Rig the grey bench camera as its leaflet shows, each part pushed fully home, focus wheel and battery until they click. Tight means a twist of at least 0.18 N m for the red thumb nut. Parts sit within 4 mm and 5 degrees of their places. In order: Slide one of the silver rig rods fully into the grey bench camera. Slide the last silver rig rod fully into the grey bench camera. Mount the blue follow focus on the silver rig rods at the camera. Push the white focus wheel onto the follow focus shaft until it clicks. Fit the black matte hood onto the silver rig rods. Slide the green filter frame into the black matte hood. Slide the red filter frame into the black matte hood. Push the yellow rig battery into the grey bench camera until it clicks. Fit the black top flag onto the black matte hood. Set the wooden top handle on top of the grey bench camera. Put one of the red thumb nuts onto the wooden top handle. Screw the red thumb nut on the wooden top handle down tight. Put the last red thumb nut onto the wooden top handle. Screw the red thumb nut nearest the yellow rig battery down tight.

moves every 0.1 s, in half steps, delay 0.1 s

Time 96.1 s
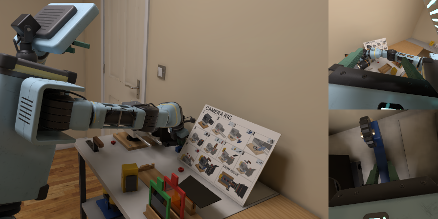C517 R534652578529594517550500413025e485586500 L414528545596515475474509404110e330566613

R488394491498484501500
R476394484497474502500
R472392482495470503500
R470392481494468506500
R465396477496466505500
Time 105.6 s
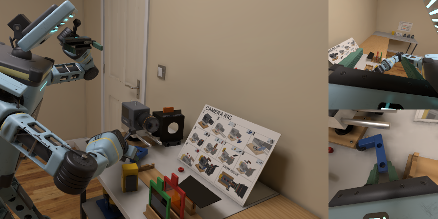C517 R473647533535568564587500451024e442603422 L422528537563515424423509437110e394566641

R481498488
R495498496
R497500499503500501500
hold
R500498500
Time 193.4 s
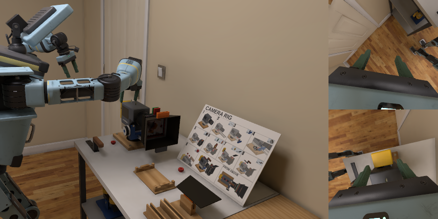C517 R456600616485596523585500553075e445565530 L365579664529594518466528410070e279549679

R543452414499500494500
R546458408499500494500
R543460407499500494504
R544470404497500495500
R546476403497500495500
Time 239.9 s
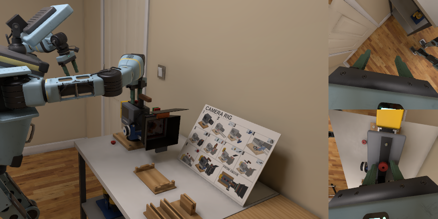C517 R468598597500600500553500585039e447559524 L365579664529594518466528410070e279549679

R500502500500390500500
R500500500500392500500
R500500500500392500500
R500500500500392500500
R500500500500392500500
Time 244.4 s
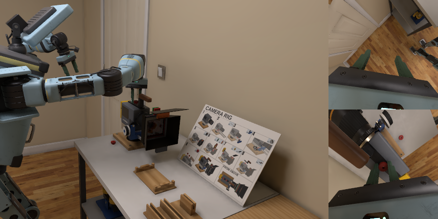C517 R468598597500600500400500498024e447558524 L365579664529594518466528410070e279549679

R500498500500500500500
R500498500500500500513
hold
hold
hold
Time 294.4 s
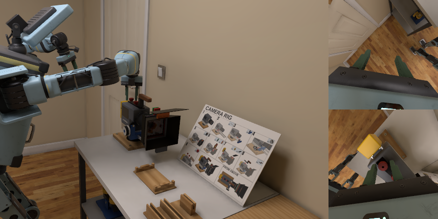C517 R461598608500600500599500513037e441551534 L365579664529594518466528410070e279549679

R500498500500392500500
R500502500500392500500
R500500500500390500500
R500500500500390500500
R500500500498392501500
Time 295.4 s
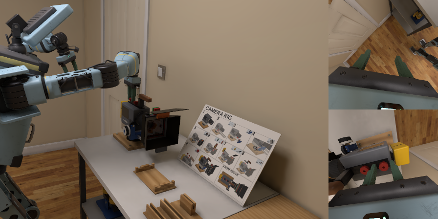C517 R461598608500600500441500581037e442553534 L365579664529594518466528410070e279549679

R500500500498436501500
R500500500498478501500
hold
hold
R500500500500502500463
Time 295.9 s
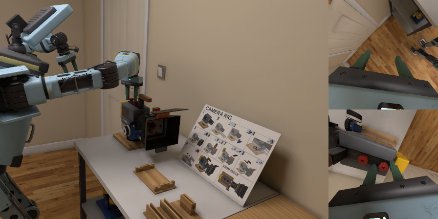C517 R461598609500600500410500544037e442554535 L365579664529594518466528410070e279549679

hold
hold
hold
R500500500500508500500
R500500500502546499500
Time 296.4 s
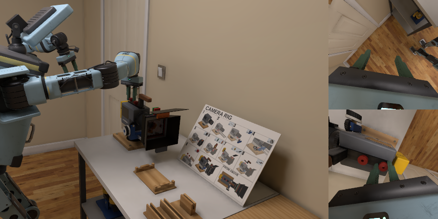C517 R461598609500600500411500545024e442554535 L365579664529594518466528410070e279549679

R500500500502586499500
R502500499500606500500e498488501
R502500499500608500500
R502500499500608500500
R502500499500610500500
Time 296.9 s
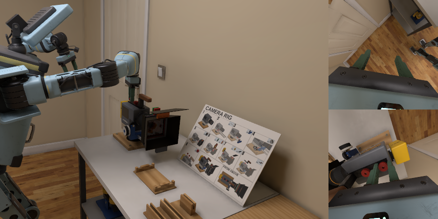C517 R460598609500600500474500597024e442552534 L365579664529594518466528410070e279549679

R502500499499610498500
R502500499499610498500
R502500499500610500500
R502500499500610500500
R502500499499610498500
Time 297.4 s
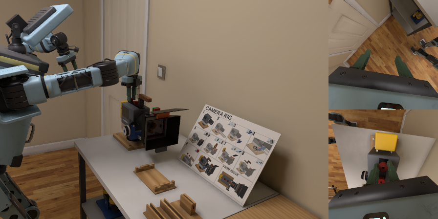C517 R461598609500600500570500572024e441551534 L365579664529594518466528410070e279549679

R501500497499610498500
R501500497500610500500
R501500497500608500500
R501500497499610498500
R501500497499610498500e497486502
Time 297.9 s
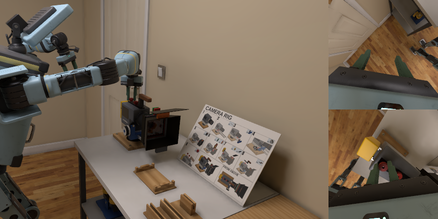C517 R461598609500600501597500477024e441550534 L365579664529594518466528410070e279549679

R501500497499608498500
R501500497499610498500
R501500497499610498500
R501500497499610498500
R499500498500610500500
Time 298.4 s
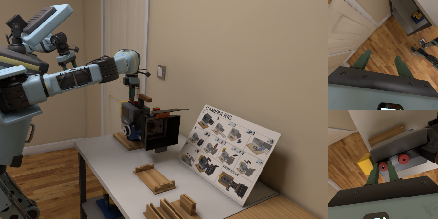C517 R461598609500600501530501404024e441548534 L365579664529594518466528410070e279549679

R499500498500610500500
R499500498497608499500
R499500498500608500500
R499500498500610500500e495484503
R499500498500610500500
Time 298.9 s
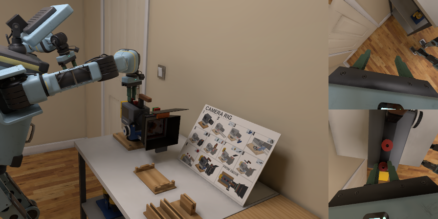C517 R461598609500600501433501426024e440546534 L365579664529594518466528410070e279549679

R499500498500610500500
R500500500500602500500
R502500499500562500500
R502500499500522500500
hold
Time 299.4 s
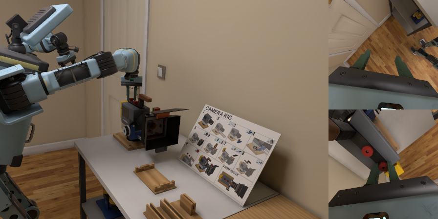C517 R461598609500600501400500496024e439543534 L365579664529594518466528410070e279548679

hold
R502498499500500500513
hold
R500500500
hold
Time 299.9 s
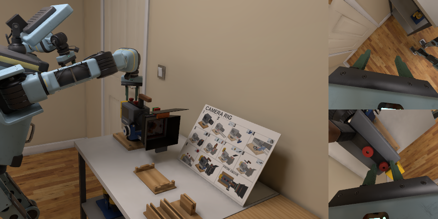C517 R461598608500600501400500497037e439543534 L365579664529594518466528410070e279548679

R498500501500492500500
R500500500498454501500
R500500500498412501500
R500500500500394500500
R500500500500390500500
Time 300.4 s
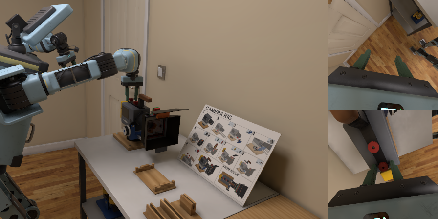C517 R461598609500600500411500454037e439544535 L365579664529594518466528410070e279548679

R500500500500390500500
R500500500500392500500
R500500500500392500500
R500500500500392500500
R500500500500390500500
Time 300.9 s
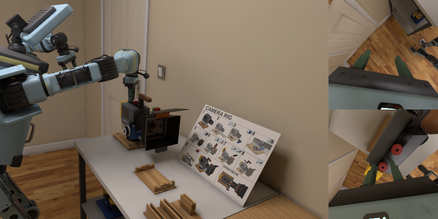C517 R461598609500600500494500400037e440547534 L365579664529594518466528410070e279548679

R500500500500390500500
R500500500500390500500
R500500500500392500500
R500500500498392501500
R500500500498392501500
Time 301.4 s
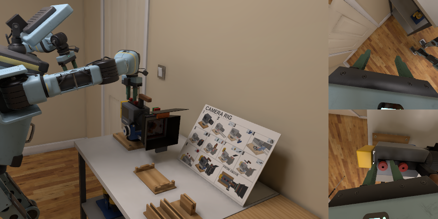C517 R461598608500600500583500444037e441549534 L365579664529594518466528410070e279548679

R498500501500390500500
R500500500500390500500
R502500499500392500500e501498502
R500500500501392502500
R500500500500390500500
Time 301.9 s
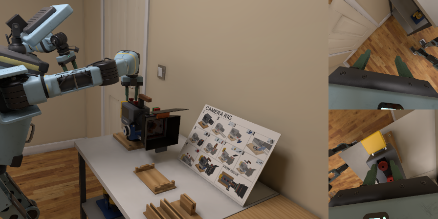C517 R461598608500600500591500542037e441550534 L365579664528594518466528410070e279549679

R500500500500390500500
R498500501500390500500
R500500500500390500500
R500500500498390501500
R500500500498390501500
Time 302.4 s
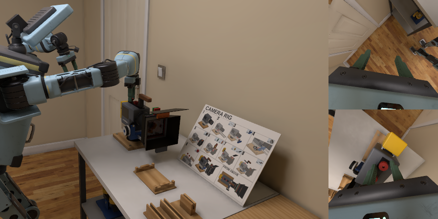C517 R461598608500600501510499600037e442552534 L365579664529594518466528410070e279549679

R500502500500392500500
R500500500500392500500
R500500500500392500500
R501500502500398500500
R500500500500436500500
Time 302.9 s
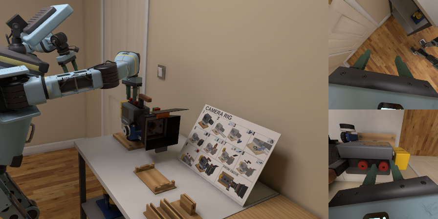C517 R461598608500600500420500560037e442553534 L365579664529594518466528410070e279549679

hold
R500500500500496500500
hold
hold
R500500500500502500463
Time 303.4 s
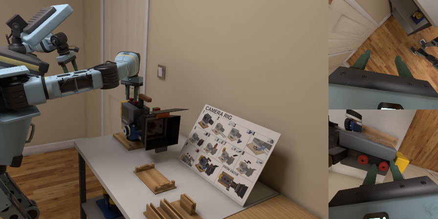C517 R461598609500600501410500544037e442554534 L365579664529594518466528410070e279549679

hold
hold
hold
R500500500499508498500
R500500500500546500500
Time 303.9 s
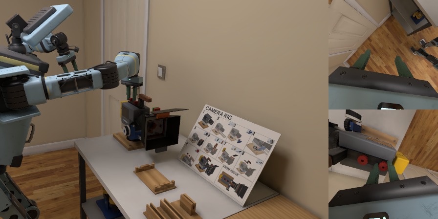C517 R461598609500600501411500545024e442554534 L365579664529594518466528410070e279549679

R500500500500586500500
R502500499500604500500e498488501
R502500499500608500500
R502500499500610500500
R502500499500610500500
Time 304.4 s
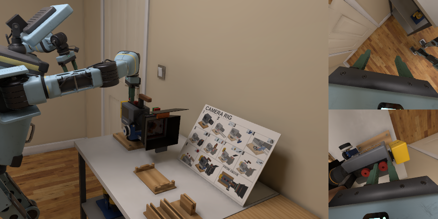C517 R461598609500600500474500597024e442552534 L365579664529594518466528410070e279549679

R502500499500610500500
R502500499500610500500
R502500499500608500500
R502500499500610500500
R502500499500610500500
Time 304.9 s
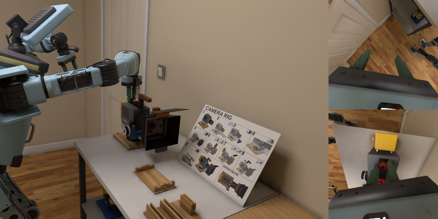C517 R461598609500600500570500572024e441551534 L365579664529594518466528410070e279549679

R502500499499608498500
R501500497499610498500
R501500497499610498500
R501500497499608498500e497486499
R501500497499610498500
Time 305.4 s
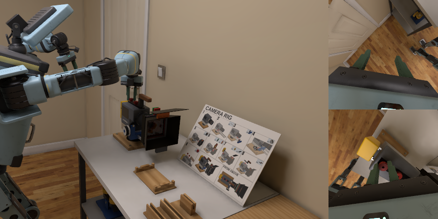C517 R461598609500600500597500477024e441550534 L365579664529594518466528410070e279549679

R501500497499610498500
R501500497499610498500
R501500497499610498500
R501500497499608498500
R501500497499608498500
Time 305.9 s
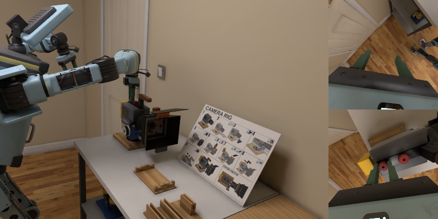C517 R461598609500600501529501404024e441548534 L365579664529594518466528410070e279549679

R501500497499610498500
R501500497499610498500
R501500497499610498500
R501500497500610500500
R501500497500610500500e495484503
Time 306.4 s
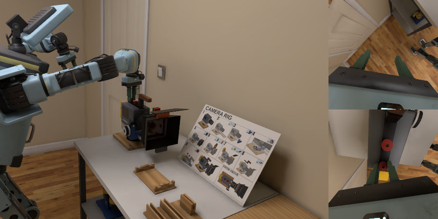C517 R461598609500600501433501426024e440546534 L365579664529594518466528410070e279549679

R501500497500608500500
R501500497500602500500
R502500499497564499500
hold
R502500499500504500500
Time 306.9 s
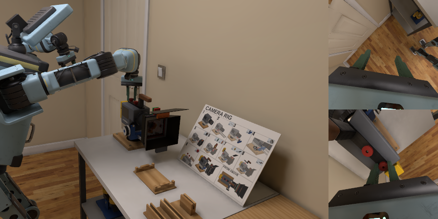C517 R461598609500600500400500496024e439543535 L365579664529594518466528410070e279548679

R502500499500500500500
R502500499500498500513
hold
R502500499500500500500
hold
hold
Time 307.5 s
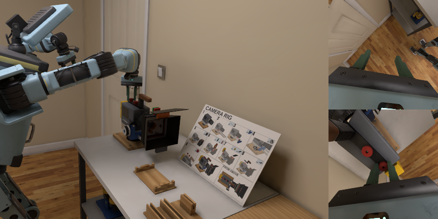C517 R461598609500600500400500497024e439543535 L365579664529594518466528410070e279548679

hold
hold
hold
R498500501500492500500
R498500501500454500500
